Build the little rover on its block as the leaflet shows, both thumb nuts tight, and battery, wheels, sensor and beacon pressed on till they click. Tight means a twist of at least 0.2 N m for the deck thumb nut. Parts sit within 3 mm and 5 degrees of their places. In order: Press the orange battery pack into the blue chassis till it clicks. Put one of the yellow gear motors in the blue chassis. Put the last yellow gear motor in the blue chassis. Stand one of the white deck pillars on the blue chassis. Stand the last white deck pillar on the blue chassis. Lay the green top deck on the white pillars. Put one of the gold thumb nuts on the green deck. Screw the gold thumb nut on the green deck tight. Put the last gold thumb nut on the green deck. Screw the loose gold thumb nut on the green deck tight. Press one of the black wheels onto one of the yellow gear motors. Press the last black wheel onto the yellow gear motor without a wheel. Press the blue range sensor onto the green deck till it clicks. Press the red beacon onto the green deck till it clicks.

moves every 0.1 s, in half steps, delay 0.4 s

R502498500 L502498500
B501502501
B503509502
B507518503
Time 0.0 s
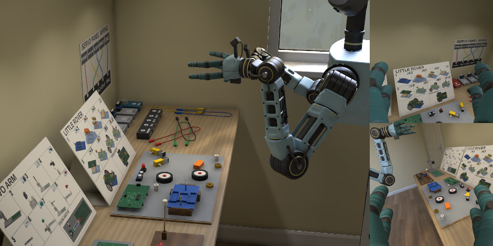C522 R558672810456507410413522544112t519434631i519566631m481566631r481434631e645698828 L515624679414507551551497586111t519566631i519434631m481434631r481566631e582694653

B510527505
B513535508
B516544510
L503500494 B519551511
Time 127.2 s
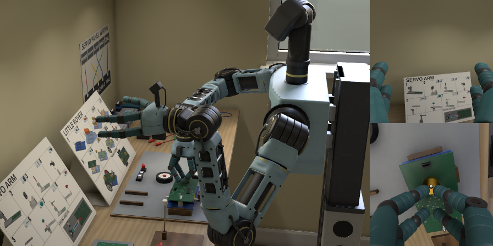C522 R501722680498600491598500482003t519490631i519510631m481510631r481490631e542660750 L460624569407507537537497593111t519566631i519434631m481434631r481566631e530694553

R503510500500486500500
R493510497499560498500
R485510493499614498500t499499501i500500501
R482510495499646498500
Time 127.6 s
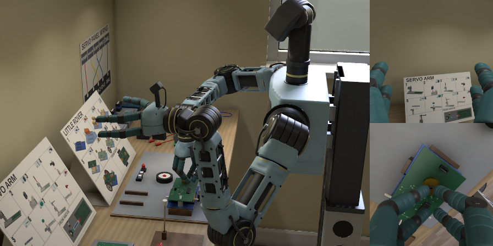C522 R504722681505600493581500559003t519491631i519510631m481510631r481490631e541658750 L460624569407507537537497593111t519566631i519434631m481434631r481566631e529694553

R480510499500656500500t500498501
R480510502499660498500t500498501
R480510509497660500500t500498501i500500501e506516498
R482510513498662501500
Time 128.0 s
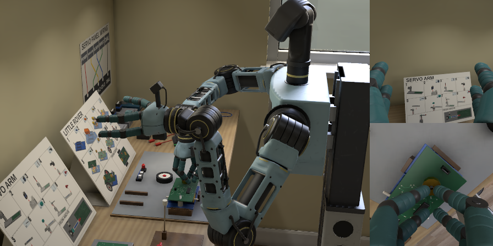C522 R504722680503600492590500543003t519491630i519510630m481510631r481490631e541659750 L460624569407507537537497593111t519566631i519434631m481434631r481566631e529694553

R485510518498662501500
R489510520498662501500
R493510522498660501500t501498501
R497510524500660503500
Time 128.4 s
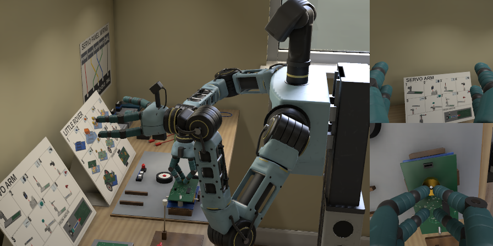C522 R499722681496600493586500449003t518491631i519510631m481510631r481490631e542662749 L460624569407507537537497593111t519566631i519434631m481434631r481566631e529694553

R504510524501660502500i500501501e506520498
R509510523501662502500e504512499
R515510521501662502500i500502501e503512498
R518510519501662502500e506516498
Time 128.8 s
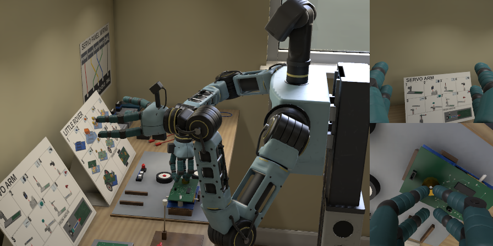C522 R497722683492600498525500403003t518490631i519509631m481510631r481490631e543664749 L460624569407507537537497593111t519566631i519434631m481434631r481566631e530694553

R522510514501660502500e508526494
R526510509501660502500e510530493
R527510503503660500500e509530491
R526510499503660500500i500503501e509530491
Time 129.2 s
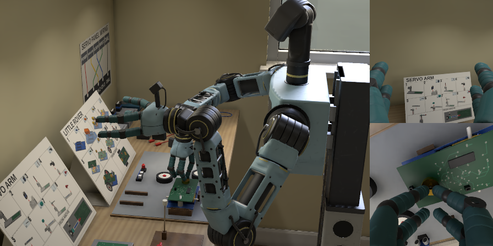C522 R498723687494600505432500426003t518490631i519509631m481510631r481490631e543667749 L460624569407507537537497593111t519566631i519434631m481434631r481566631e529694553

R524510493502660499500e509532489
R524510488502660499500e511534488
R520510483502662499500e510534486
R516510481503662498500i500503502
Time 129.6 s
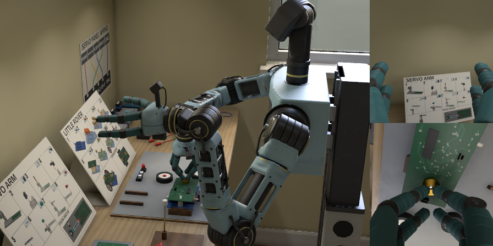C522 R502723689501600507400500506003t518490631i519509631m481510631r481490631e545671748 L460624569407507537537497593111t519566631i519434631m481434631r481566631e529694553

R511510478503660498500
R506510477502660499500
R503510480502634499500t501497502
R502510486500588497500
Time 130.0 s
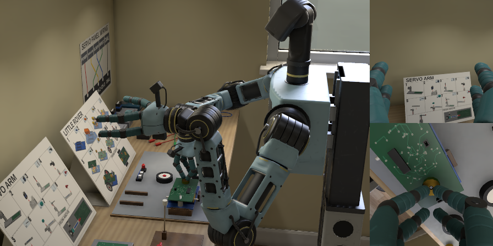C522 R505723687506600504441501581003t518491631i519510631m481510631r481490631e547675746 L460624569407507537537497593111t519566631i519434631m481434631r481566631e529694553

R503510493
hold
Rt500496501
hold
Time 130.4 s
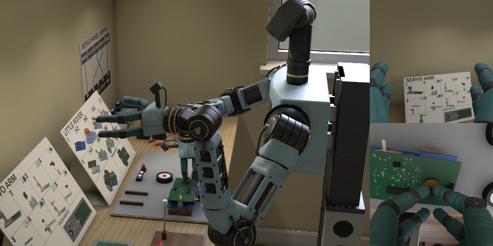C522 R506723684507600498519500598003t519491631i519510631m481510631r481490631e548680744 L460624569407507537537497593111t519566631i519434631m481434631r481566631e529694553

R504510502499494498500t500495501
R505500507499454498500
R505492514499406498500
R501492519499368498500e485466513
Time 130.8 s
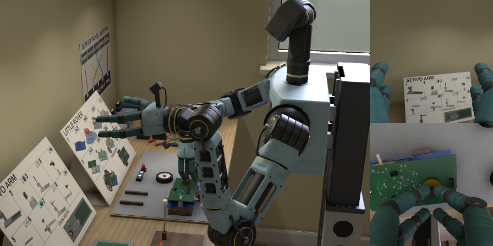C522 R506723683507600498530500596003t519491631i519510631m481510631r481490631e548681744 L460624569407507537537497593111t519566631i519434631m481434631r481566631e529694553

R496496522499352498500t499501500i500501501e486462515
R492500523499346498500t499503499i500499499e486462515
R489500520500344500500i500498499
R484500516500344500500
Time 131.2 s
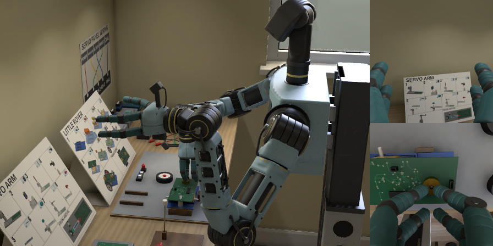C522 R506722684508600499510500600007t519487632i519511632m481510631r481490631e548680744 L460624569407507537537497593111t519566631i519434631m481434631r481566631e529694553

R482498513500344500500i500499499
R480500507500344500500
R480500502500344500500
R480500497500344500500e491470509
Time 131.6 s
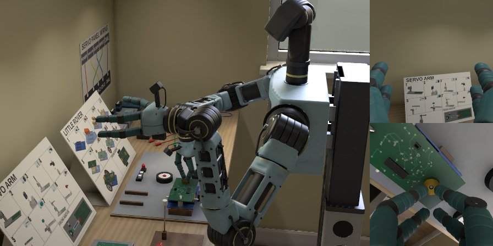C522 R505722688505600506424500566005t518489631i519511632m481510631r481490631e545673747 L460624569407507537537497593111t519566631i519434631m481434631r481566631e529694553

R481500494500344500500
R483498490499344498500
R487500485499344498500
R490498482498344501500
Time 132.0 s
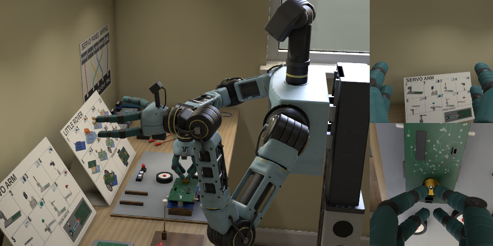C522 R501722689498600508401500484004t518489631i519510631m481510631r481490631e544669748 L460624569407507537537497593111t519566631i519434631m481434631r481566631e529694553

R495500479498344501500
R499498478498344501500
R504500478500344500500e494482502
R508498480500346500500e492476503
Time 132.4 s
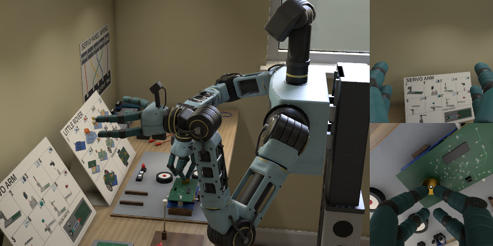C522 R498722687493600504449500414004t518489631i519510631m481510631r481490631e543665749 L460624569407507537537497593111t519566631i519434631m481434631r481566631e529694553

R513500481500346500500
R518498485498344501500
R521500488498344501500
R523502494498344501500
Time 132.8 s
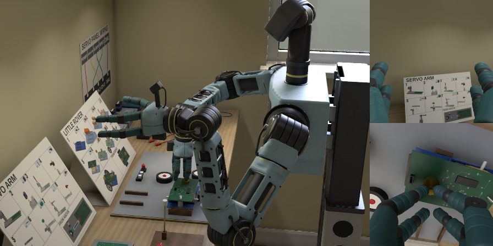C522 R497722683492600498523500403004t518489631i519510631m481510631r481490631e543663749 L460624569407507537537497593111t519566631i519434631m481434631r481566631e529694553

R522506497500352500500
R517508500500392500500
R510512500500448500500
R498512501500526500500
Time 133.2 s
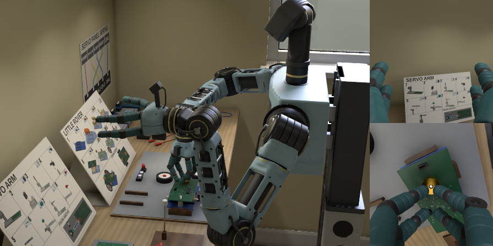C522 R500722680497600492594500465004t518489631i519510631m481510631r481490631e542660750 L460624569407507537537497593111t519566631i519434631m481434631r481566631e529694553

R488512501499590498500e502508499
R483512504499632498500i500500501
R481512508497650500500t501500501
R484512511498656501500
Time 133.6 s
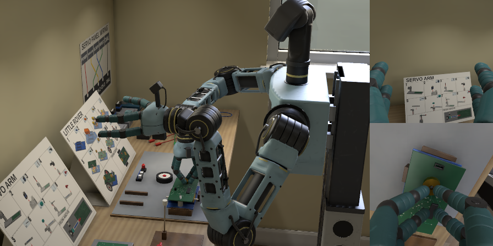C522 R502723680501600492598501519003t518490631i519510631m481510631r481490631e541660750 L460624569407507537537497593111t519566631i519434631m481434631r481566631e529694553

R484512516498658501500
R489512520498658501500
R493512522498658501500
R499512523498658501500t500499501e506518498
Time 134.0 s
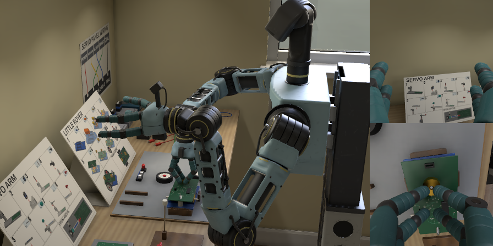C522 R500723680497600493593500463003t518490631i519510631m481510631r481490631e542660749 L460624569407507537537497593111t519566631i519434631m481434631r481566631e530694553

R502512523498658501500
R508512521500658503500i500501501
R512512521501660502500
R517512517501660502500
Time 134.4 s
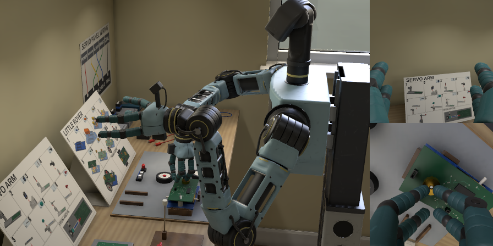C522 R497723684492600498521500402003t519490631i519510631m481510631r481490631e543664749 L460624569407507537537497593111t519566631i519434631m481434631r481566631e529694553

R520512515501660502500
R522512511501658502500e510528493
R523512506501658502500e510526493
R524512500503658500500i500502501e509528491
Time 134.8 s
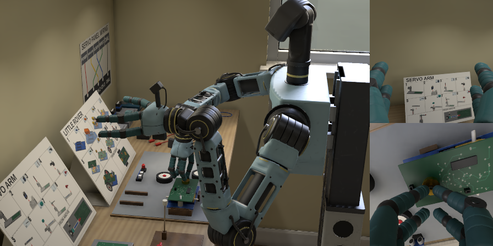C522 R498723687493600504448500415003t519490631i519509631m481510631r481490631e543666749 L460624569407507537537497593111t519566631i519434631m481434631r481566631e529694553

R524512496503658500500e509532489
R523512491503658500500e511534488
R520512486503660500500e511534488
R516512481504660499500
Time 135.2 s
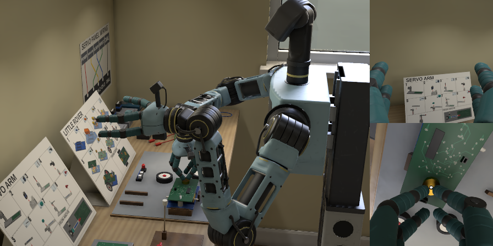C522 R501723689500600507400500496003t518490631i519509631m481510631r481490631e545671748 L460624569407507537537497593111t519566631i519434631m481434631r481566631e529694553

R509512479503660498500i500503501
R504512478503660498500
R499512478502652499500t503498501i500503502
R500512486502610499500i500504502
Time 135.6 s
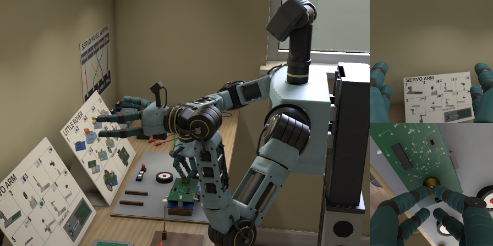C522 R505723688506600504433501574003t517490631i519509631m481510631r481490631e547676746 L460624569407507537537497593111t519566631i519434631m481434631r481566631e529694553

R503512493502564499500t503497501
Ri500505502
R504512502500510497500t502497501
Ri500506502
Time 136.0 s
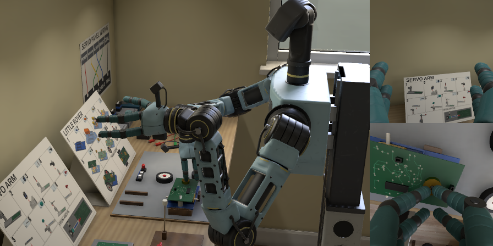C522 R506723684508600499502501600001t518492631i519509630m481510631r481490631e548680744 L460624569407507537537497593111t519566631i519434631m481434631r481566631e529694553

Rt501497501
R501508504500494497500t500497502i500507503
R502500506499478496500t500496502
R502496510499452496500t500482501i500522502m500512500r500488500
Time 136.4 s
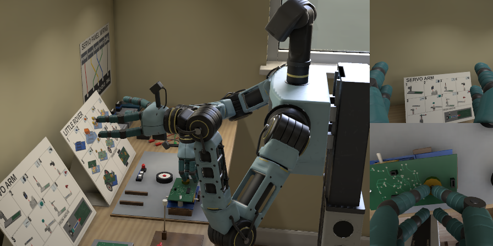C522 R506723683507600497529501596001t520491631i519508630m481510631r481490631e549682743 L460624569407507537537497593111t519566631i519434631m481434631r481566631e529694553

R503496515499422496500t499475501i500528501m500516501r500484500e486474508
R501496519501396494500t499481499i500529499e476454514
R499494520501376494500t499495499i500509499m500508500e473448514
R494492519501364494500t499504499i500496499e474454508
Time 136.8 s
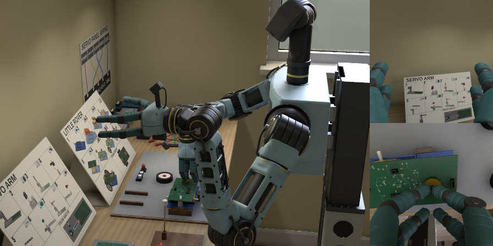C522 R506723683508600498518501598008t520487632i519511631m481512631r481488631e549682743 L460624569407507537537497593111t519566631i519434631m481434631r481566631e529694553

R491494519501360494500i500491500e478464503
R486494515504358495500e478470501
R485496513505358497500e481472501
R483496507506356498500e484472501
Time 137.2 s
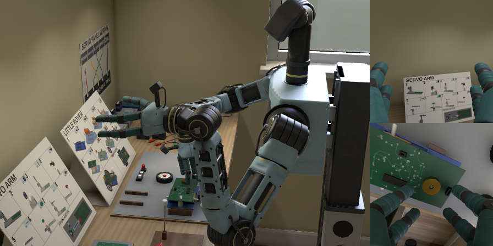C522 R506722686510599504465500594049t519470631i519535631m481525631r481475631e546676745 L460624569407507537537497593111t519566631i519434631m481434631r481566631e529694553

R483496504504358499500e488470504
R483496500504360499500
R483496497504364499500
R485496496504378502500
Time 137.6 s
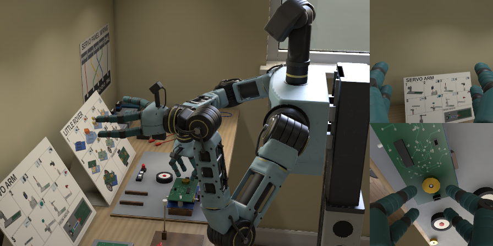C522 R503721689504599514405500531037t518474631i519527631m481526631r481474631e542670746 L460624569407507537537497593111t519566631i519434631m481434631r481566631e529694553

R489498495504398502500
R494498495501424502500
R498498497501450502500
R499498498500472500500
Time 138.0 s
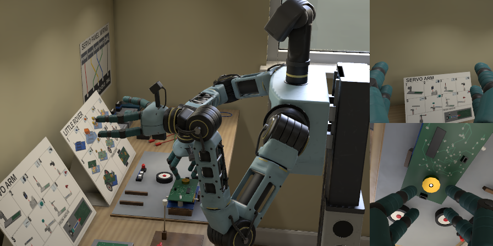C522 R500721688494599516407500464037t518474631i519527631m481526631r481474631e541666746 L460624569407507537537497593111t519566631i519434631m481434631r481566631e529694553

hold
R502500499500496500500
hold
R503500500
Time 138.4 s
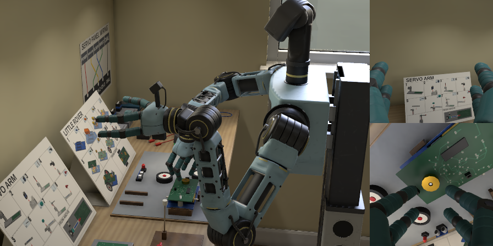C522 R498721688486598513431500428037t518474631i519527631m481526631r481474631e542664748 L460624569407507537537497593111t519566631i519434631m481434631r481566631e529694553

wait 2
R503510500
R503520500
R503526500
R502524503501500502500t500505500i500493500m500494500r500506500
